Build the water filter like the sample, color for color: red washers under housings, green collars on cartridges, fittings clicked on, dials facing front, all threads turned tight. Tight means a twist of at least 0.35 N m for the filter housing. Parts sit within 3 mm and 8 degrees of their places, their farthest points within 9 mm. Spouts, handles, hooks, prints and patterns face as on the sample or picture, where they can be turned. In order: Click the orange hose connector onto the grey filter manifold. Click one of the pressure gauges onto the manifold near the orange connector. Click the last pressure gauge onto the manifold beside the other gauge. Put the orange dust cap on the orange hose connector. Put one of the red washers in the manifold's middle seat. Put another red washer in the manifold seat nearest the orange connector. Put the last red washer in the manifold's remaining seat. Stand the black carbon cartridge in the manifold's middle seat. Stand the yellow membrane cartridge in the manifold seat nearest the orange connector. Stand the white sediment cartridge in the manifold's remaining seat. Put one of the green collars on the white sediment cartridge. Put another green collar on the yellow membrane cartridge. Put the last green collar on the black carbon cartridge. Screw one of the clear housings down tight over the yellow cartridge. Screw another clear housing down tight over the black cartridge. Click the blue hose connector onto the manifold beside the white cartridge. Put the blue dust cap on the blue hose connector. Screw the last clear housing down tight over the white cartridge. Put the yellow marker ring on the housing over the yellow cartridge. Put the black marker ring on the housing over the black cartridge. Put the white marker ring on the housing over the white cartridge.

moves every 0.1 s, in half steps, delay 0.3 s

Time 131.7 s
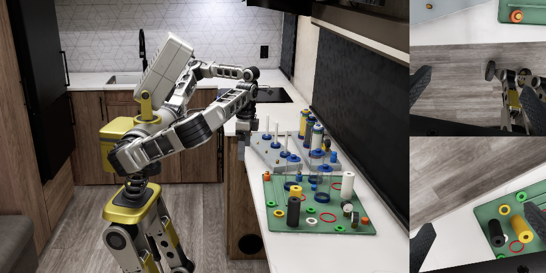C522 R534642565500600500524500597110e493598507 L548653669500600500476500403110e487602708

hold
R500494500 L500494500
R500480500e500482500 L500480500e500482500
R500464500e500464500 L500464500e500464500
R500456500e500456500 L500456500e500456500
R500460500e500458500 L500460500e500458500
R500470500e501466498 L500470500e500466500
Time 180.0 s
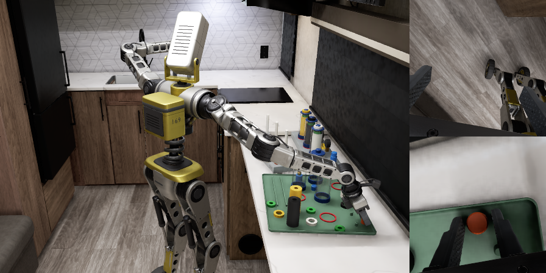C522 R646710561545589501502500400035e553640572 L464642799500600500568500427110e399592769

R498500499500500500480
hold
hold
hold
R499492502e494504498
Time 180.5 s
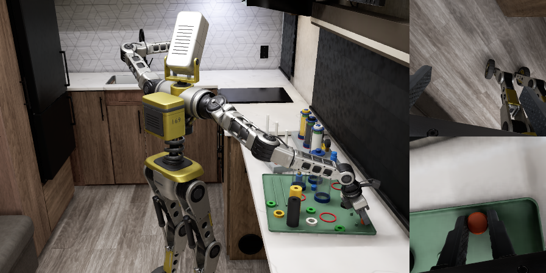C522 R646710561545589501502500400024e553640572 L464642799500600500568500427110e399592769

R499478502500498500500e493502496
R498456512500496500500e484494491
R495432525500492500500e479488485
R487418542500488500500e476490482
R482418559500482500500e475494484
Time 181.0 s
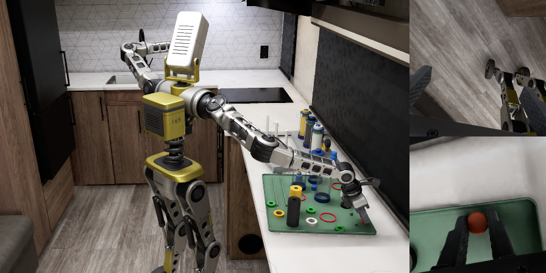C522 R646707561545589502503500400024e551640571 L464642799500600500568500427110e399592769

R479422571500478500500e479494487
R476426574499478502500e486494492
R473430576499478502500e489498495
R473430576502476501500e492500498
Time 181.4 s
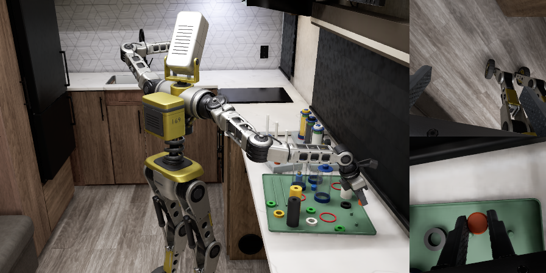C522 R643690572545589506514500401024e545639567 L464642799500600500569500427110e399592769

R470436579502474501500e496498499
R466446586502474501500e502498501
R460460592500472500500
R457476596500470500500
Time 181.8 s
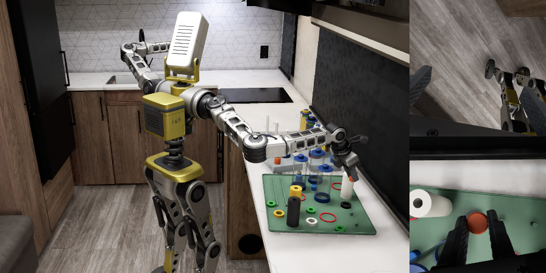C522 R637674588543589514530500405024e543638566 L464642799500600500568500427110e399591769

R453490596500468500500
R449496595502468501500e505504504
R447498595501468502500e509506505
R445500594501468502500
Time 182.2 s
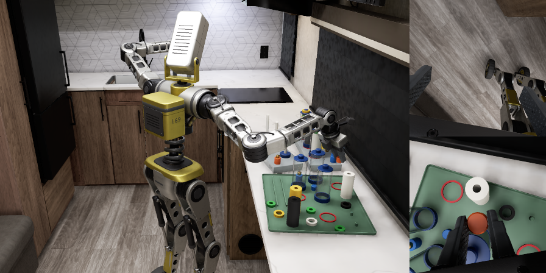C522 R628667607540589522550499413024e543637566 L464642799500600500569500427110e399591769

R441504593500468500500
R440508591500468500500
R439516586502468501500e513498506
R439528584502470501500e518496510
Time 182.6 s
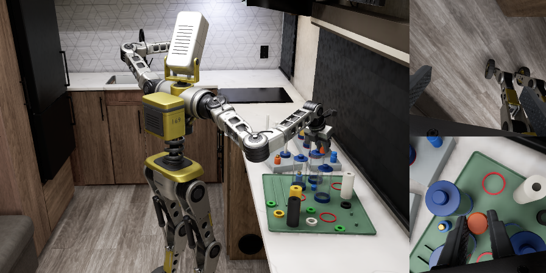C522 R616667628533589531569500427024e545637567 L464642799500600500568500427110e399592769

R441540578500472500500e519494508
R438550574500472500500
R439552572502472501500
R437552571502472501500
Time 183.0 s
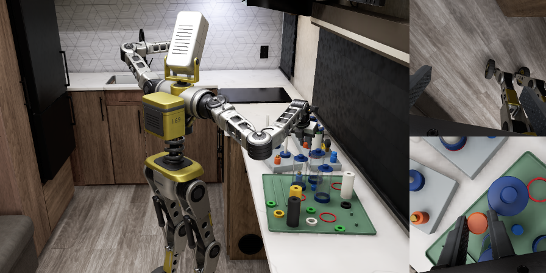C522 R603671646525589537583500445024e549635568 L464642799500600500568500427110e399592769

R443550564500474500500
R449544554500478500500
R461532541500484500500
R474520526500490500500
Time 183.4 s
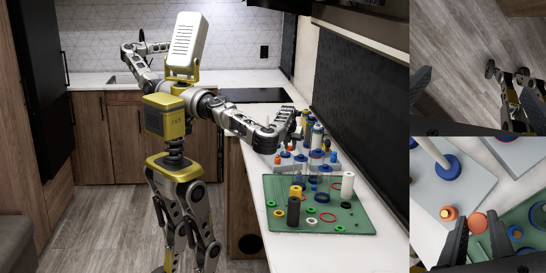C522 R590682662517589542593500463024e556631572 L464642799500600500568500427110e399592769

R485510514500494500500
R494504505
hold
hold
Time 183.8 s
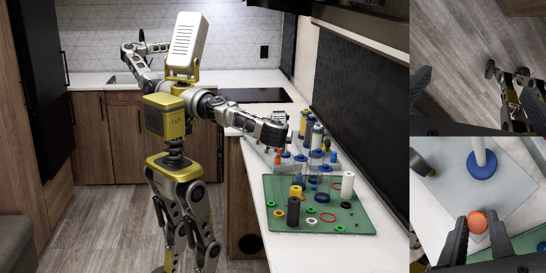C522 R582689669512589543596500473024e561629576 L464642799500600500568500427110e399592769

hold
hold
hold
R502500501
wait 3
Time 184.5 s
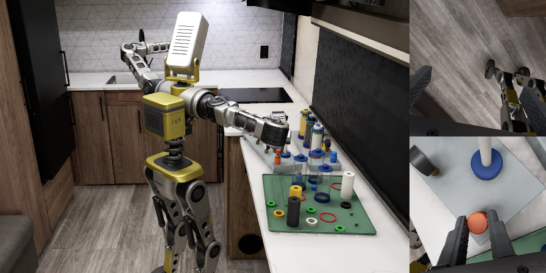C522 R582689670512589544597500474024e561629576 L464642799500600500568500427110e399592769

R500504500
R500512500
R500516500502500501500
R500518500
R501518498
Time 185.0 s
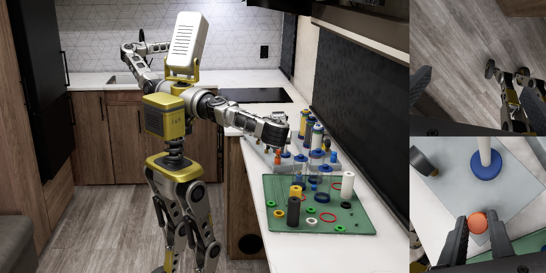C522 R582690670512589544597500474024e561629576 L464642799500600500568500427110e399592769

R501522498
R502524501
R500516500
R501518498
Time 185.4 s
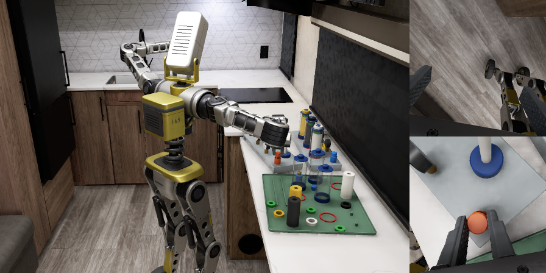C522 R582694670512589544597500474024e562629576 L464642799500600500569500427110e399592769

hold
hold
hold
R502522499
R502526499
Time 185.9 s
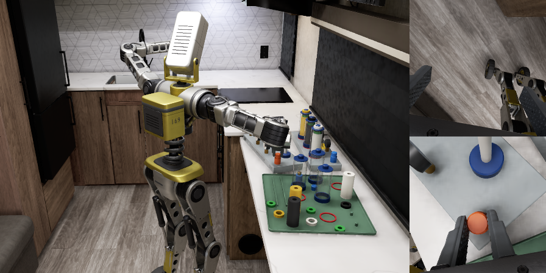C522 R582694670513588546597499474024e561629576 L464642799500600500568500427110e399592769

R502532499
R501534498
R502532499
R501530498
R502534499
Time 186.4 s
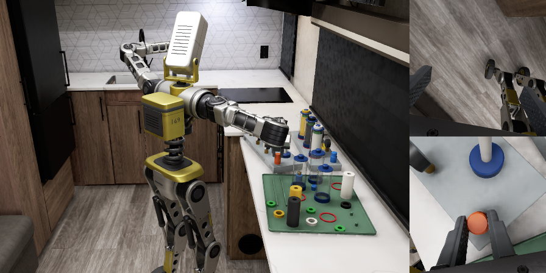C522 R582695670513588546597499474024e562629576 L464642799500600500568500427110e399592769

hold
R501536498
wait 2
R501526498
R501518498
R501510498
R501506498
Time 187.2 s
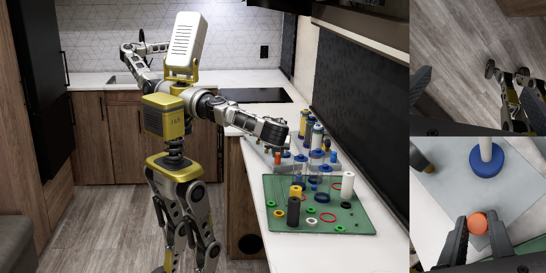C522 R582695670513587547597499474024e561629576 L464642798500600500568500427110e399592769

R501504498
hold
hold
R501504498498500501540
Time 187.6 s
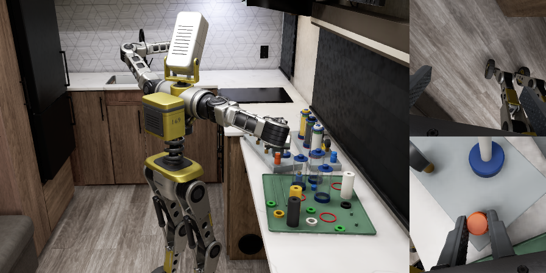C522 R582695670512588545597500474024e562629576 L464642799500600500569500427110e399592768

R501504498498500501540
R500502500499500502533
hold
hold
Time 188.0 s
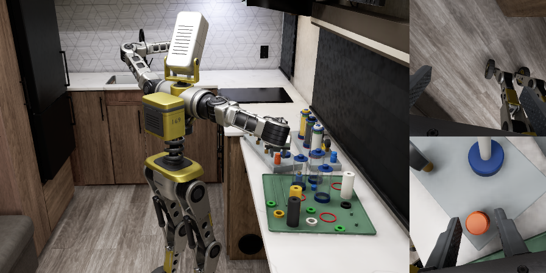C522 R582695670512589545597500474064e562629577 L464642799500600500568500427110e399592768

hold
R501492498
R502478494
R508456479
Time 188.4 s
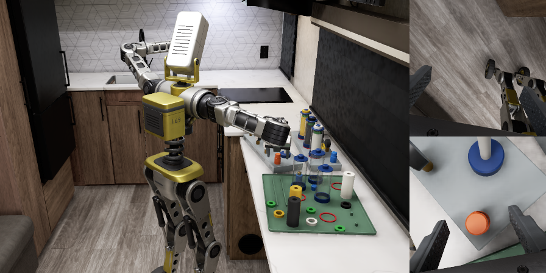C522 R582695670511589545597501474075e562629577 L464642799500600500568500427110e399592768

R514436458
R520428439500502500500
R524432426e432528463
R526438418500502500500
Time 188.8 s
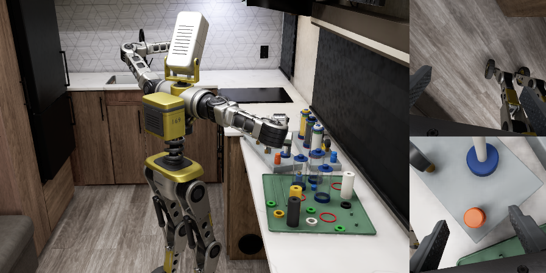C522 R584687665512589545597500474075e556630572 L464642799500600500568500427110e399592769

R528440414
R529446410
R531452409501502498500e456520487
R533466403e461518491
